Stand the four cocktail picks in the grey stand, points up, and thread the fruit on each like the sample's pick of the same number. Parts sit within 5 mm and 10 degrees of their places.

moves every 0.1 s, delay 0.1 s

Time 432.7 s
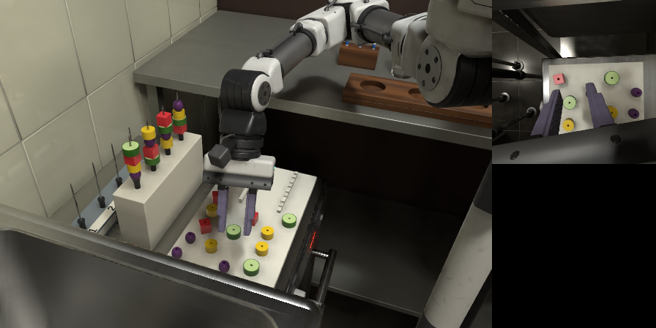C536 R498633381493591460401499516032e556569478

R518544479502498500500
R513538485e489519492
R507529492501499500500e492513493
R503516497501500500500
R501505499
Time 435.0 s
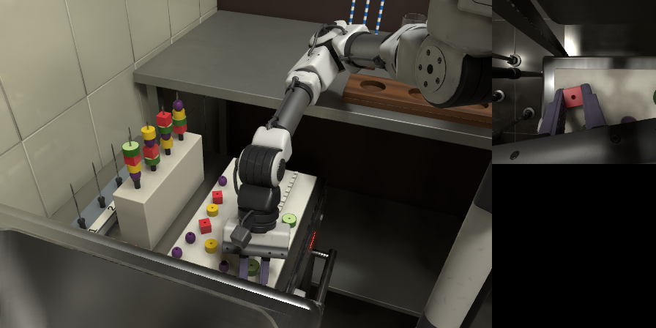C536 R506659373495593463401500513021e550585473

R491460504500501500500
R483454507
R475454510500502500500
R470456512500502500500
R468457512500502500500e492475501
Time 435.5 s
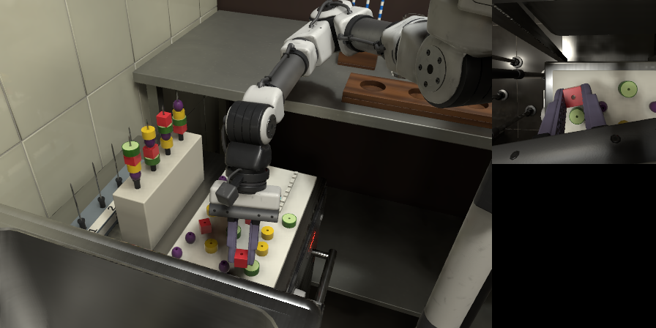C536 R499638376494593463401499515021e548573475

R467457512500503500500e491477499
R465459514500503500500e491480498
R463462515500503500500e490482497
R459468516500503500500e486484495
R455474518500504500500e484488494
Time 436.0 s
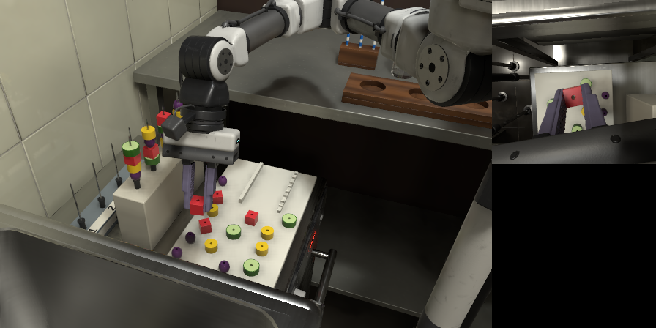C536 R481615383492593463402499519021e543562474

R453482519499504500500e483494493
R450488520500504500500e481495491
R449496521500504500500e479499489
R449499521500504501500e477501488
R448501522501504501500e476501486
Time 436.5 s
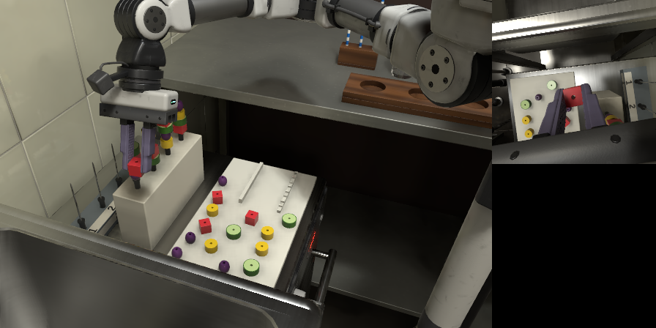C536 R455606394491592463403501526021e533558470

R448501521501505501500e474501484
R449504521500505501500e474502482
R451509520500504501500e475505480
R461521516501503501500e479508482
R473533511501502501500
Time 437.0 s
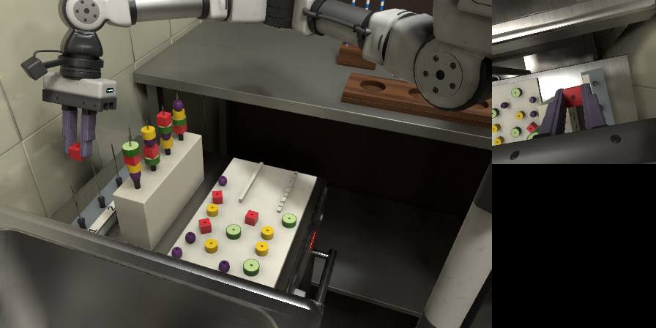C536 R428608406488592463406501533021e519559460

R486534506
R496528502
R500516501
hold
hold
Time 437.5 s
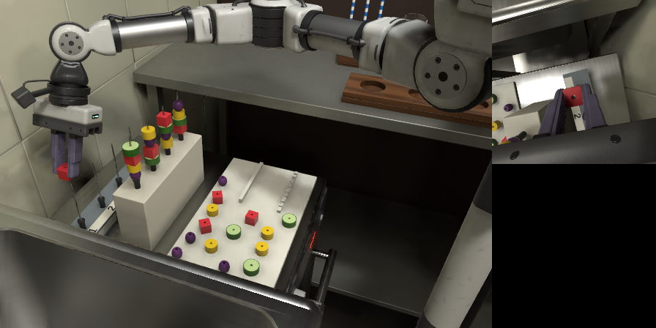C536 R421622409486592464406500535021e515566456

hold
R501505500501500499500
R501510500
R500512499501500500500
R500513500e499503499
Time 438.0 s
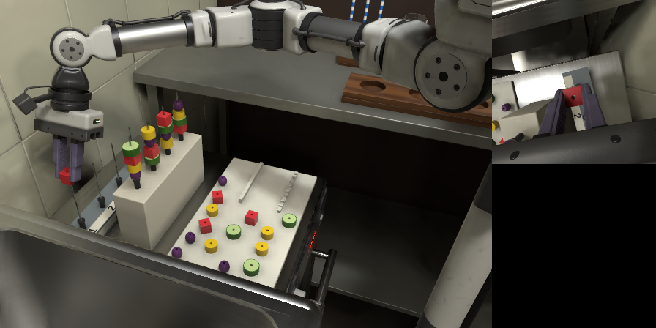C536 R421624409487593465406500535021e515567456

R500519500e498506498
R500527500e498513497
R500536499e499518496
R500540500e499519495
R500535500
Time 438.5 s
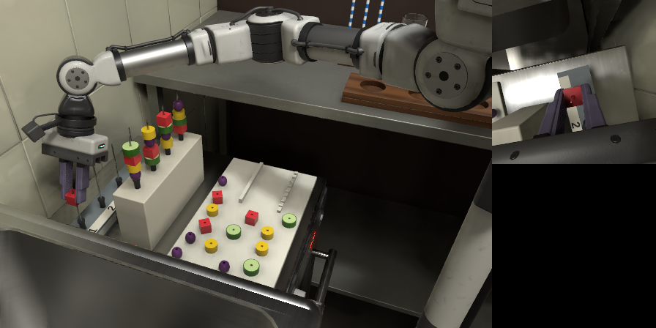C536 R421639409487593466406500535021e514573455

R500526500
R500516500
R500507500500500500512
hold
hold
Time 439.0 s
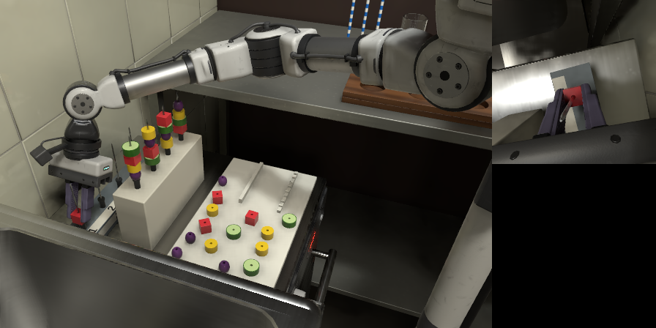C536 R421649409487593466406500535021e514579452

hold
R500501500
hold
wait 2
R500484500
R500468500500501500508e500482506
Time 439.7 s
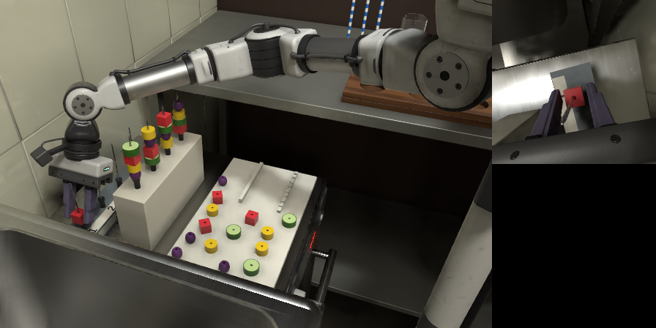C536 R421649409487593466406500535033e514579452

R500455501e499475507
R501448500e499474506
R503445499e502471507
R507446497
R518451492500502500500
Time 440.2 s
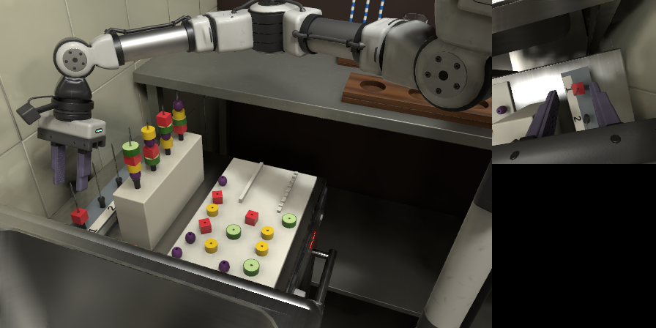C536 R421625409487593466407500536041e515567456

R529460487500504500500
R540474483500505499500
R547487480499506499500e528488521
R549499479499507500500e529491520
R550509478499507500500e527497517
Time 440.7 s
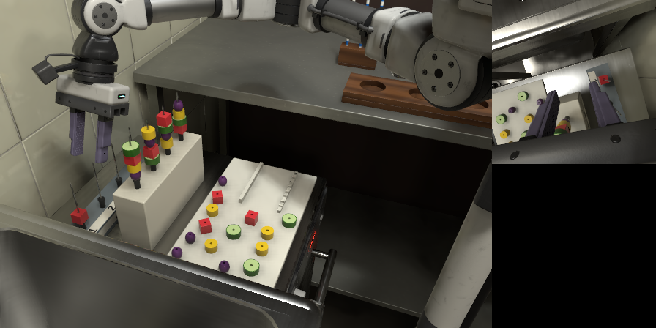C536 R438607401484593467410499543041e526557465

R548519479499506499500
R543528481499505499500
R537537484499504500500
R532543486499504500500e513517506
R528547488499504500500e509517503
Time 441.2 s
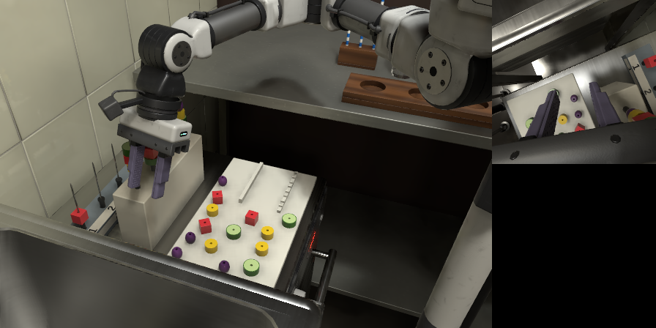C536 R462618390480593468415499552041e538561472

R525549489500503500500
R523550490500502500500
R521548491500503500500
R516541494
R509531496e502517497
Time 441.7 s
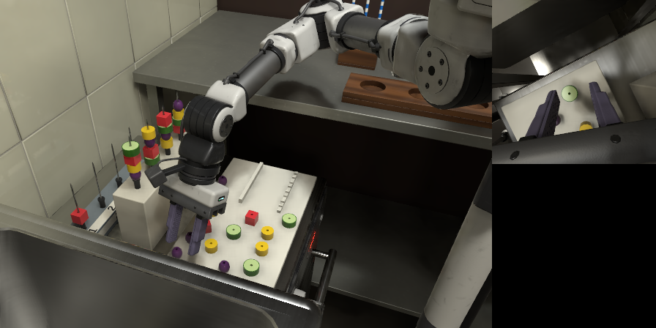C536 R475645384478593469418499558041e542574473

R504517498e499506498
R501506499
hold
hold
R500510501
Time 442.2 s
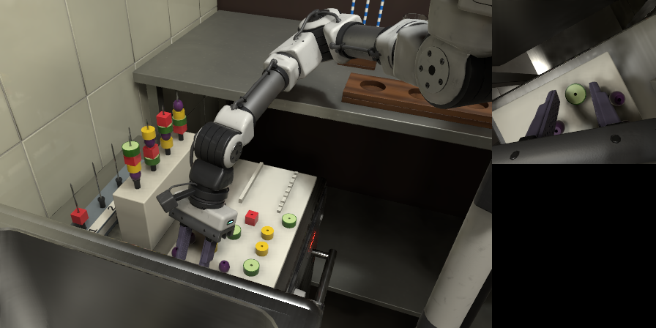C536 R478654383477593470419499558041e543578472

R500519501
R500516500
R500507500
R500503500500501499500
hold
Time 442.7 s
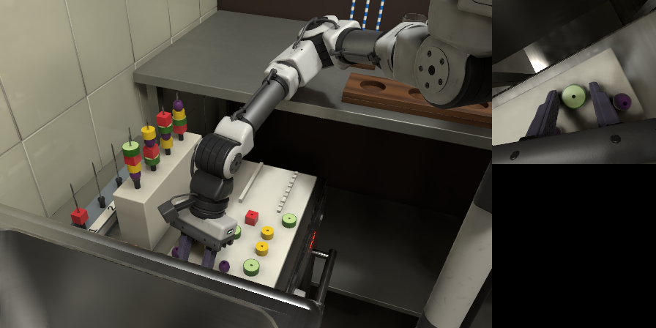C536 R478659383478593470419499558041e543582471

R500500500500500500500
R500500500500500500485
hold
R500500500
hold
hold
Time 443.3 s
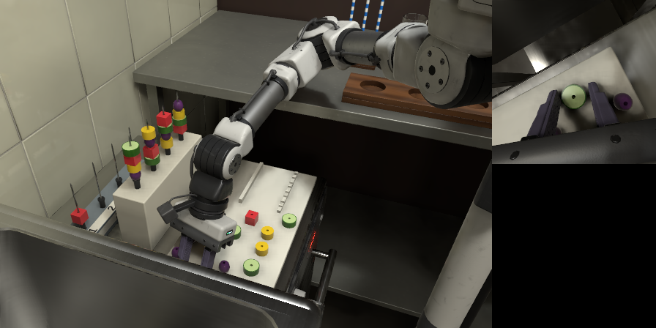C536 R478660383478593470419500559031e543582471

hold
R500497500
R500485500
R500470500
R497456502e499474506
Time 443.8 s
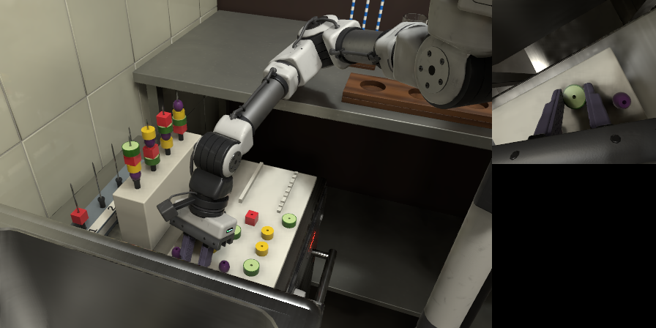C536 R478657383478593470419500559028e543581471

R493449503e498469506
R491446504e498469504
R489446504e497469502
R486447505e497472501
R482449507e496475500
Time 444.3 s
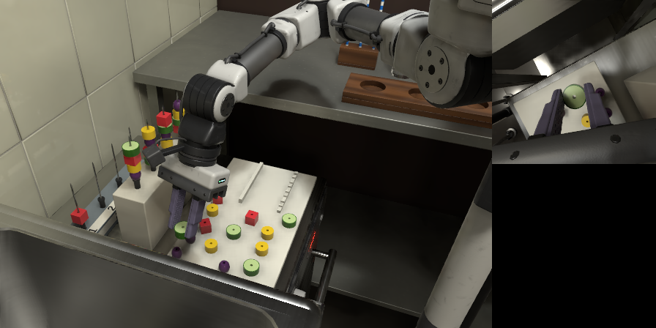C536 R474630385478593470419500559028e542565474

R473455511
R464463515e488484494
R456475519e486488493
R452486521e481497490
R449494522e478503488
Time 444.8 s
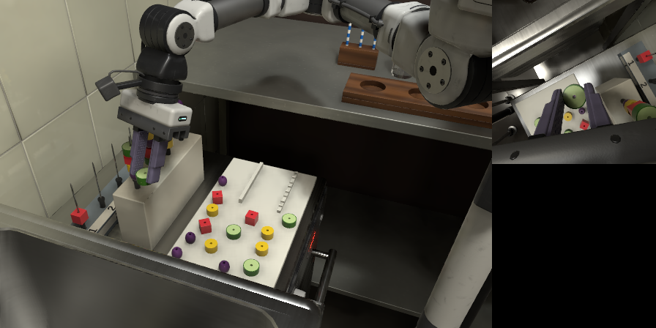C536 R458608392478593470419500559028e537555472

R448499522500500501500e476504486
R449506522e476508485
R451510521e477508484
R457519519e478511484
R465528515
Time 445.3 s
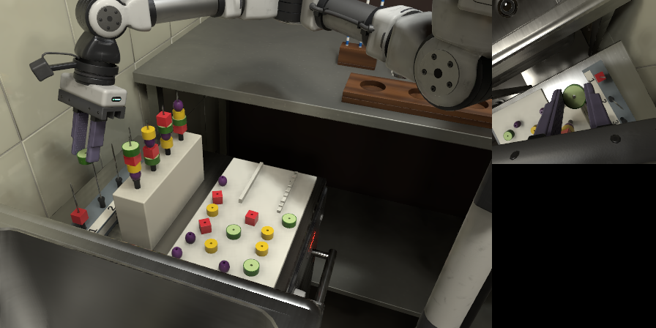C536 R434607403479593469419501558028e524557464

R478530510
R489526505
R496516502
hold
hold
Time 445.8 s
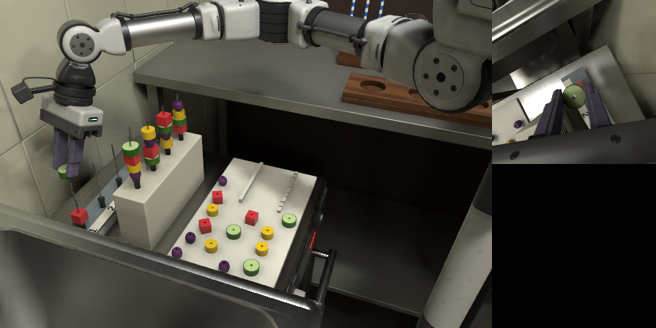C536 R420621409478593469419500558028e518565459

hold
R501507500501500500500
R501514499e499502499
R500515499
R500512500
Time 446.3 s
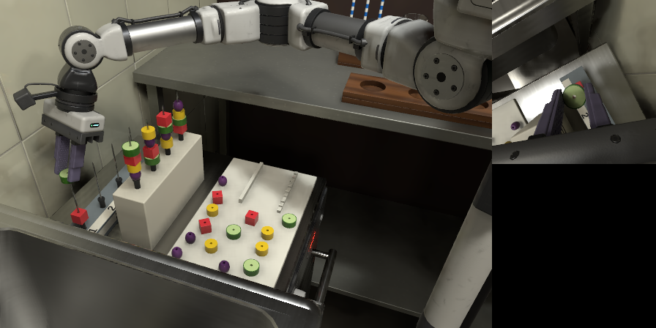C536 R421624409478593470419500558028e518566459

R500515500
R500521500
R500527500
R500529500e499513497
R500526500e499510497
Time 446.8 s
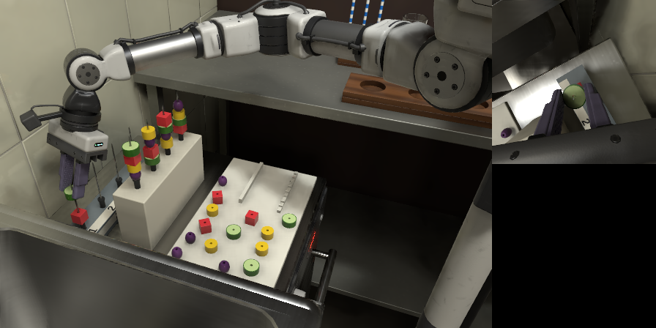C536 R421634409478593470419500558028e518571458

R500520500
R500512500
R501506501500500500514
R500502501
hold
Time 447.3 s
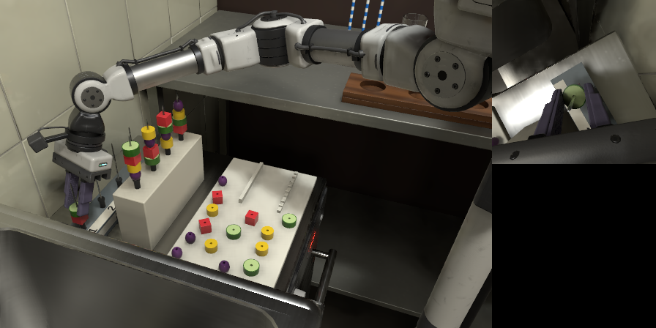C536 R421643409478593470419500558028e517575457

hold
hold
hold
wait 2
R500485500
R500469500500500500494
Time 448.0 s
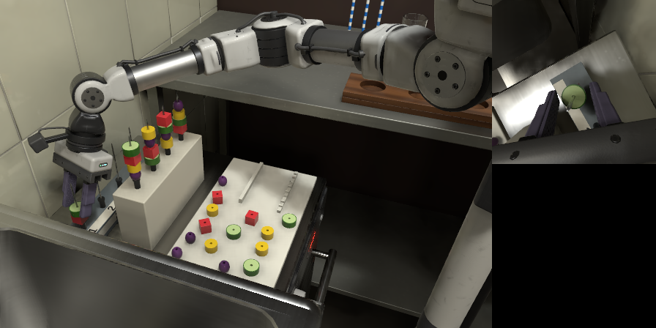C536 R421644409478593470419500558042e517576457

R500456500e501477505
R500449499e499470504
R500445500
R502445500
R506446499
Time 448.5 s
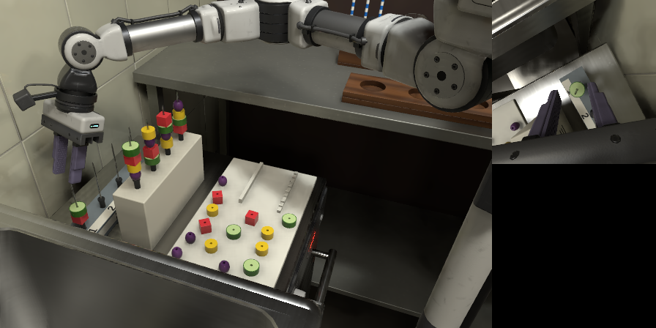C536 R421620409478593470419499559036e518563459

R512449498500499500500e506473505
R525457497500497500500e515473511
R538467496500496500500
R548481495500496499500
R552492494499496499500
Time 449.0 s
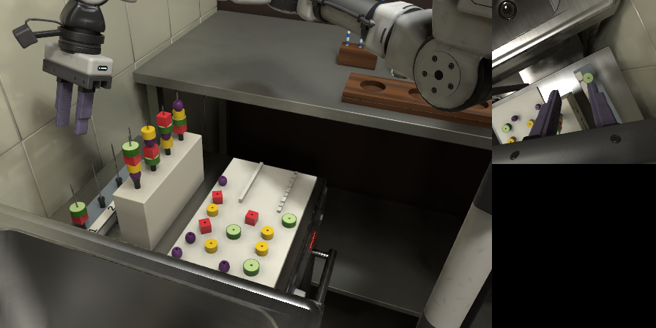C536 R431595407479593470417499556036e525551464

R554504494499495499500e537503522
R553512494499495500500e536505519
R549523494500495499500
R544533495500496499500
R536541496499497499500
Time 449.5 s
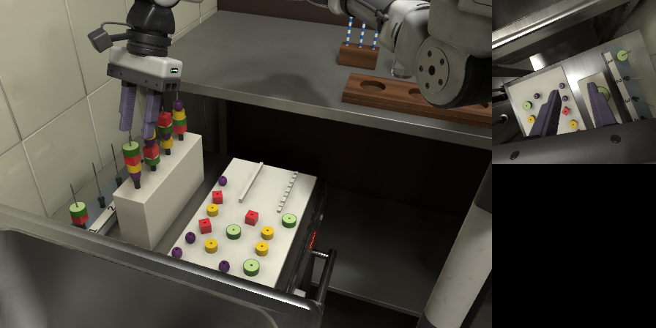C536 R459598404481593468413499549036e543552474

R529546496499497500500
R524550497500497500500e518524505
R521551497500498500500e515519503
R521550497500498500500
R521550498499498500500
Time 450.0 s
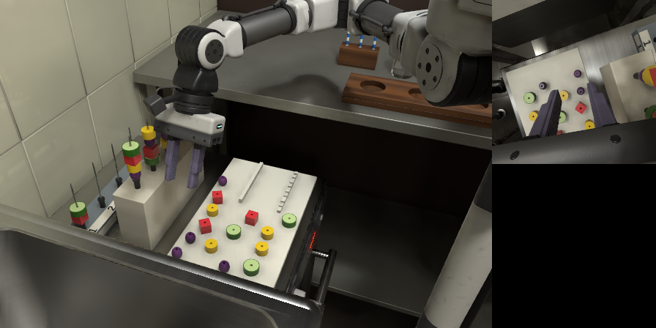C536 R474623402483593467410499544036e555565478

R520550498500498500500
R519549498e513522499
R514541499500499499500e508517498
R507531499e504514498
R502517500e501509498
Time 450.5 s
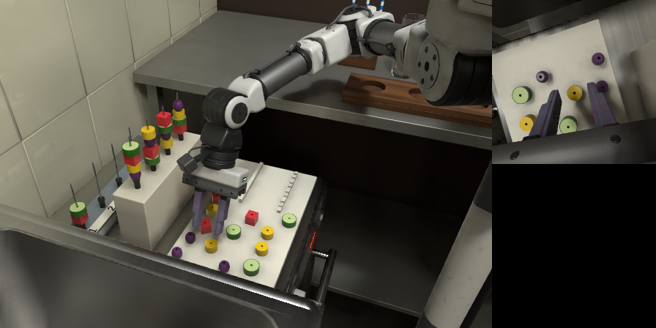C536 R484647401484593466409500542036e562579478

R501506500e500502500
hold
hold
R500510501
R500519500
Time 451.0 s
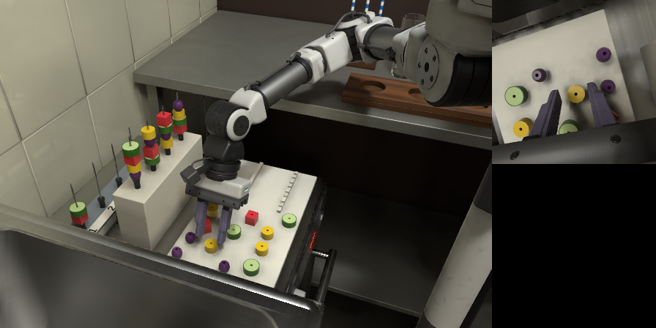C536 R485654400484593466409500542036e562581477

R500516500500500501500
R500508500
hold
hold
R500500500500500500485
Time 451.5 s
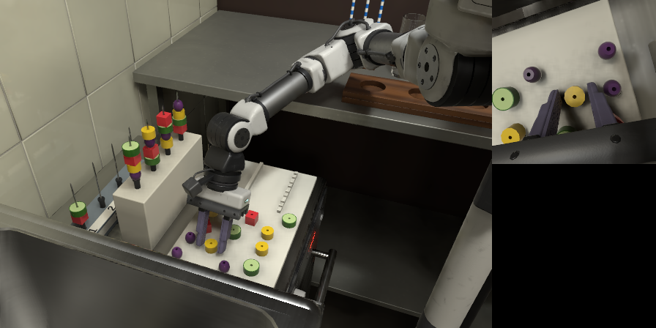C536 R485660401484593466409499541036e563584476

hold
hold
hold
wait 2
R500498500
R500485500
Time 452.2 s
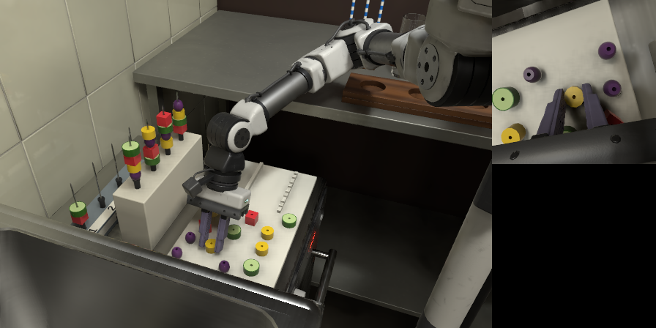C536 R485660400484593466409499541023e563584476

R499470501
R494458501
R488451501500499499500e489472504
R484448502e484469502
R480449502500499500500
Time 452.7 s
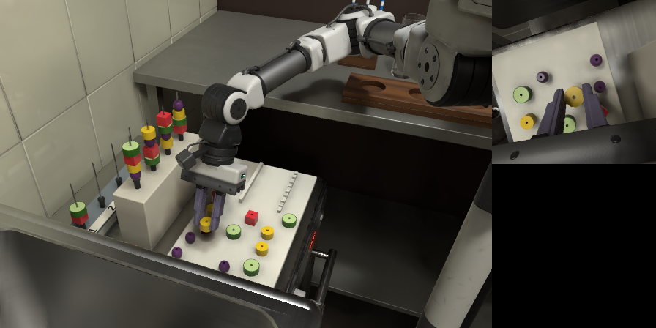C536 R483642401484593466409500541023e561575478

R479450502500499500500
R478449502500499500500e483475498
R478449502500499500500e483475497
R477451503500499500500e482477496
R472454503499498500500
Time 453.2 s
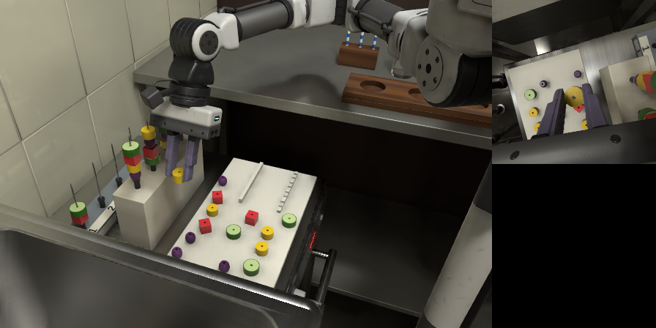C536 R472614402485593466408500540023e552561478

R466459504e473480489
R458468504500498500500e468484486
R452476505500498500500e463489482
R448486506500497500500e463493480
R446496507500497501500e462497477
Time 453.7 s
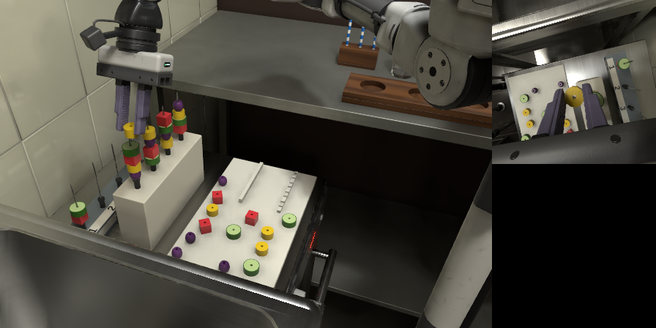C536 R452594405487593465407501536023e536552471

R446506506500498501500
R449514506501498501500
R459528505
R471540504e480520484
R484547503500500501500e491522492
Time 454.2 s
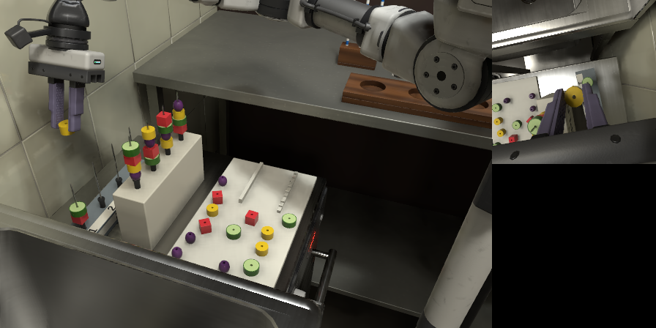C536 R425598408488593464405500531023e517555458

R494548501e498521498
R500541501
R501529501
R500515501
R500506500
